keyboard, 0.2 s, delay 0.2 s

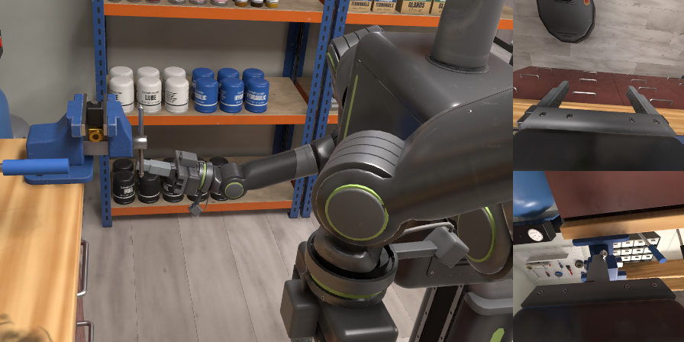R -183 663 1078, -96 -23 -18, 19 -2 -98, 0. L 101 423 343, 0 100 0, 21 0 -98, 110. Camera 1531, 5 52 85, 99 -10 0

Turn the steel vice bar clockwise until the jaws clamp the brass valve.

R> a1 r3 w21 L> d2 f1 s5
